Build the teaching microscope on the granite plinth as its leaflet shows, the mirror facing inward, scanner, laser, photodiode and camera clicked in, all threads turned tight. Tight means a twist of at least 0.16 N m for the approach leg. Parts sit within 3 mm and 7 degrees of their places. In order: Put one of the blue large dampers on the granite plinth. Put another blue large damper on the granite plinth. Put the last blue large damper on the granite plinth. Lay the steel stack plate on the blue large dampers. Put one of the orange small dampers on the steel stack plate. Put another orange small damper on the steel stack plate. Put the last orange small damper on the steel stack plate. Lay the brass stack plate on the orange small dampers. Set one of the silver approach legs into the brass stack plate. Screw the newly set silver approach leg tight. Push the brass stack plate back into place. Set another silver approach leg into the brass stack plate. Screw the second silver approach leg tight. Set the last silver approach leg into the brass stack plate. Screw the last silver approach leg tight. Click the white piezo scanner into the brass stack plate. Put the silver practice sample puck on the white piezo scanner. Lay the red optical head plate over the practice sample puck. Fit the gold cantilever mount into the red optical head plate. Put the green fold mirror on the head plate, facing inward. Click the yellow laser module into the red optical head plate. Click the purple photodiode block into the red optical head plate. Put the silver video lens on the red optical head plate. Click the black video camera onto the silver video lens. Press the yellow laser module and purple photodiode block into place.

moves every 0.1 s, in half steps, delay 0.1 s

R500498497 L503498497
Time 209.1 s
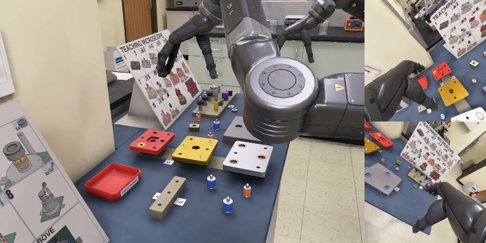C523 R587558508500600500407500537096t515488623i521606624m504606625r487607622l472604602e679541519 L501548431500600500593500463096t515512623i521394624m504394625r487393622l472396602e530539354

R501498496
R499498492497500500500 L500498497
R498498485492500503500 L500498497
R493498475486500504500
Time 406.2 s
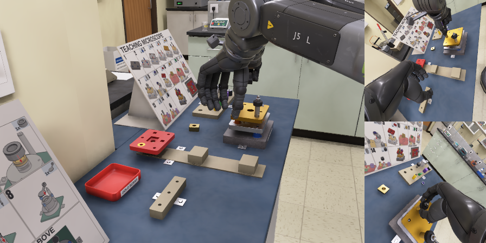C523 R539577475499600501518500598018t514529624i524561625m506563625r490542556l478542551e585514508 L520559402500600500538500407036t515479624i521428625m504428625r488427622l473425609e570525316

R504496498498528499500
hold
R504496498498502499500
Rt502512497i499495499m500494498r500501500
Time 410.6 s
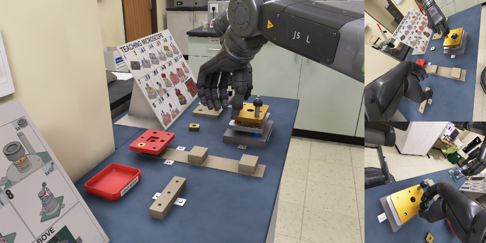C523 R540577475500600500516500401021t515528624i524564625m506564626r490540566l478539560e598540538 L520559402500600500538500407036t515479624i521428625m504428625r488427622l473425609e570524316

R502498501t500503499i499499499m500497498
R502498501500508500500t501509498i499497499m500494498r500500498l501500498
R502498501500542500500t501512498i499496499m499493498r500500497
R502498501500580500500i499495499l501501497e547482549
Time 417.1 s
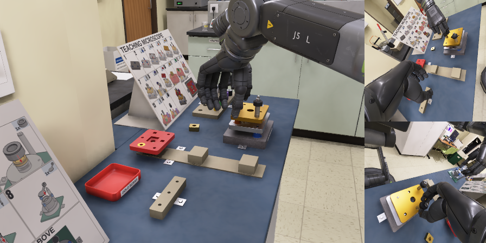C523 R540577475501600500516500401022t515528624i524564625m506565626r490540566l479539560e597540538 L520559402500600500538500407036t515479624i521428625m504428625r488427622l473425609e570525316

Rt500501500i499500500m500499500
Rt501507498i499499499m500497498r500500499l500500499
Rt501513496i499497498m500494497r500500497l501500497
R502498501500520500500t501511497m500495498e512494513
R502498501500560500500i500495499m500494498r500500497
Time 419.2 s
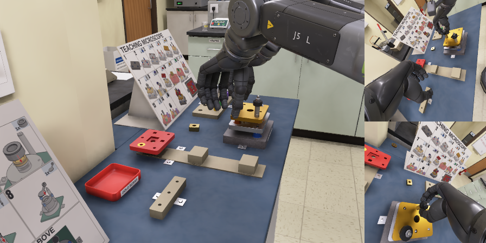C523 R539577475500600499436500577018t514529624i524561625m506563625r490543556l478541551e593513524 L520559402500600500538500407036t515479624i521428625m504428625r488427622l473425609e570525316

R504498501501604498500e472478414
R503496500501604498500e469520435
R504496501498604499500
R503498503498590499500e480524459
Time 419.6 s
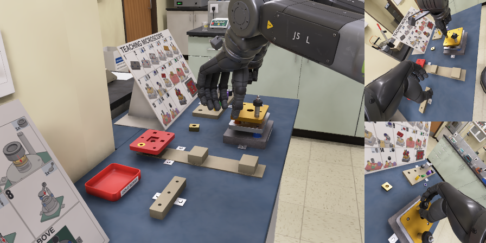C523 R539577475499600501506499600018t515530624i524562625m506563625r490543556l478541551e586513509 L520559402500600500538500407036t515479624i521428625m504428625r488427622l473425609e570525316

R504496501500552500500
R504496498500516500500
hold
Rt503510498m500494498
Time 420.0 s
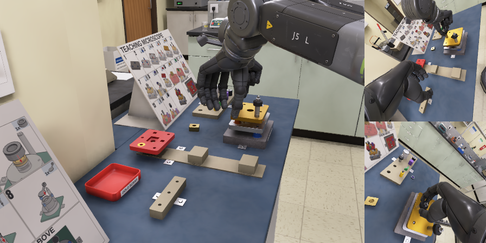C523 R539577475500600501547500588018t515530624i524562625m506563625r490543556l478541551e584516504 L520559402500600500538500407036t515479624i521428625m504428625r488427622l473425609e570525316

Rt503509498i499496499m500495498
hold
R504496501
hold
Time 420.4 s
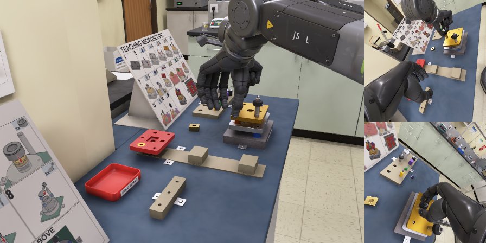C523 R539577475500600500546500589019t516529624i524562625m506563625r490543556l478541551e584516504 L520559402500600500538500407036t515479624i521428625m504428625r488427622l473425609e570525316

R504496501
hold
hold
R504496501500498500500t500506499i499497499m500497499
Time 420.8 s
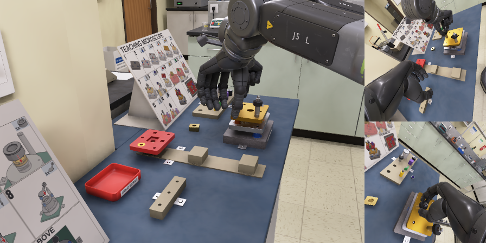C523 R539577475500600500546500589019t516529624i524562625m506563625r490543556l478541551e584516504 L520559402500600500538500407036t515479624i521428625m504428625r488427622l473425609e570525316

Rt500501500i500499500m500499500
R503496500500498500500t500499500i500501500m500501500
R503496500500492500500t500499500i500502500m500502500
R504498501500458500500t500498500i500502500m500502500e504504520
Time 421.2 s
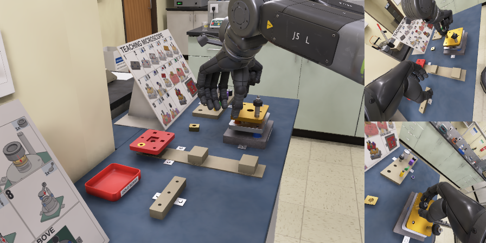C523 R539577475500600500545500590021t516528625i524564626m506564626r490543556l478541551e584516504 L520559402500600500538500407036t515479624i521428625m504428625r488427622l473425609e570525316

R503498503500420500500t500497500i500502500m500503500
R502498501500400500500t500496500i500503500m500504500
R502498501499396502500t500498500i500504500r500499501l500500501e529470549
R502498501499398502500r500498504l500500503
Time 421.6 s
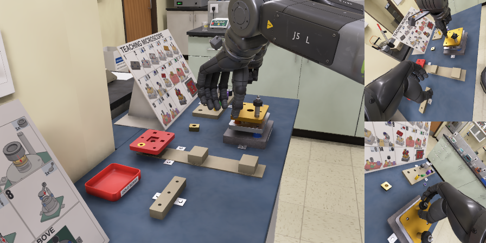C523 R539577475500600500488500599028t516525625i524567626m506568626r490543556l478541551e586514511 L520559402500600500538500407036t515479624i521428625m504428625r488427622l473425609e570525316

R502498501500398500500t499500500l500499503
R503498500500400500500r500499507l501498506e543492572
R503498500500400500500i499500500r500499505l501499503
R503498500500398500500r500500504l500500503
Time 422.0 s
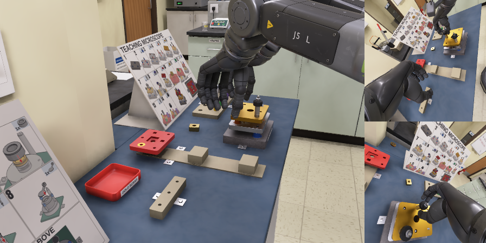C523 R539577475500600500423500564030t515524625i524569626m506569626r490541562l478540556e594510525 L520559402500600500538500407036t515479624i521428625m504428625r488427622l473425609e570525316

R504500501500398500500r500500502l500500502e555522577
R503498503497400500500r500500502
R502496501497402500500e548528558
R502496501497410500500l501500501
